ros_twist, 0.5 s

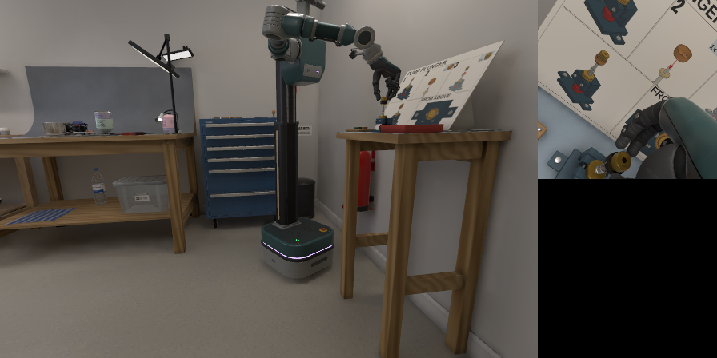R 585 -91 993, 0 0 -100, 43 90 0, 25, tips 15 27 125, 24 67 125, 6 67 126, -10 41 66, -21 39 60. Base. Camera 1120 -1023 884, -79 57 -20, 59 81 -2

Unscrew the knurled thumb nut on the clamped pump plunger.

twist: {linear: {x: 0.000, y: 0.001, z: -0.001}, angular: {x: 0.01, y: 0.00, z: -0.20}}
gripper: {position: 0.025}
thumb: {thumb_x: 0.000, thumb_y: 0.002, thumb_z: 0.000}
index: {index_x: 0.000, index_y: 0.000, index_z: 0.000}
middle: {middle_x: 0.000, middle_y: -0.002, middle_z: 0.000}
ring: {ring_x: 0.000, ring_y: 0.000, ring_z: 0.000}
little: {little_x: 0.000, little_y: 0.000, little_z: 0.000}
cmd_vel: {linear: {x: 0.000, y: 0.000}, angular: {z: 0.000}}
